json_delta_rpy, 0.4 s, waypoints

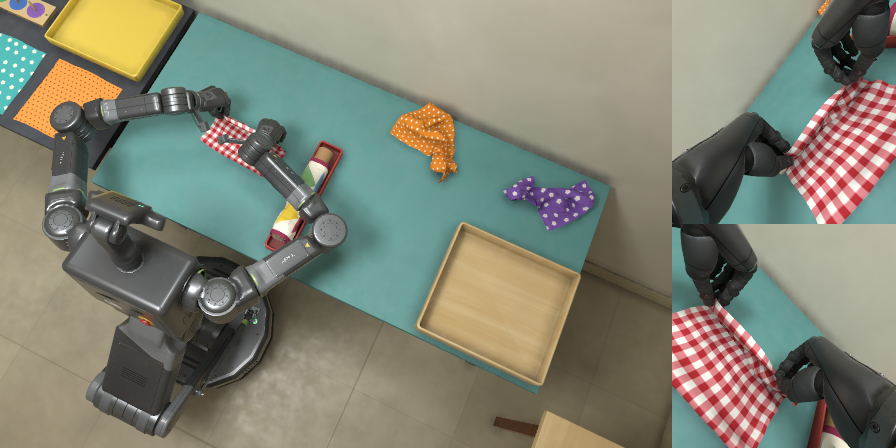R 567 -77 70, 5 1 -100, 98 21 5, 0, tips 15 46 122, 21 54 125, 4 55 124, -13 51 122, -28 53 109. L 587 90 72, 3 -1 -100, -90 44 -3, 0, tips 14 -40 125, 21 -51 126, 3 -50 125, -13 -47 122, -28 -49 109. Base. Camera -3 -558 1626, 26 11 -96, 42 -91 1

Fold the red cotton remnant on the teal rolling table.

{"right": {"position": {"x": -22.4, "y": 2.2, "z": -10.7}, "rotation": {"roll": 0.5, "pitch": -2.3, "yaw": 0.0}, "thumb": {"thumb_x": 0.9, "thumb_y": 4.2, "thumb_z": -1.5}, "index": {"index_x": 0.3, "index_y": -4.0, "index_z": -2.0}, "middle": {"middle_x": 0.2, "middle_y": -1.1, "middle_z": -0.5}, "ring": {"ring_x": 0.0, "ring_y": 0.4, "ring_z": 0.0}, "little": {"little_x": 0.0, "little_y": 0.4, "little_z": 0.0}}, "left": {"position": {"x": -23.9, "y": 3.2, "z": -11.6}, "rotation": {"roll": -1.8, "pitch": -2.6, "yaw": 0.0}, "thumb": {"thumb_x": 2.4, "thumb_y": -16.4, "thumb_z": -5.7}, "index": {"index_x": -1.2, "index_y": 9.8, "index_z": -3.5}, "middle": {"middle_x": 0.9, "middle_y": 3.3, "middle_z": -1.4}, "ring": {"ring_x": 0.0, "ring_y": -0.4, "ring_z": 0.0}, "little": {"little_x": 0.1, "little_y": 0.0, "little_z": 0.0}}}
